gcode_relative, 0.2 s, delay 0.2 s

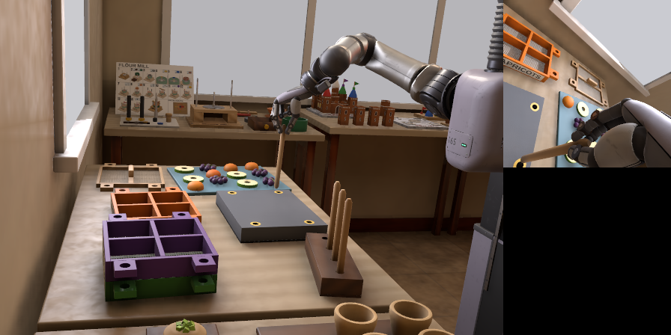R 471 -201 195, 3 -2 -100, 86 -52 4, 3, tips 13 31 105, 20 46 105, 5 48 106, -9 36 47. Base. Camera 849 1002 420, -24 -94 -25, -97 23 7

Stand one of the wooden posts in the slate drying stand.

G91 G1 X-0.4 Y0.9 Z-3.9 A-1.2 B1.9 C0.0 S0.0
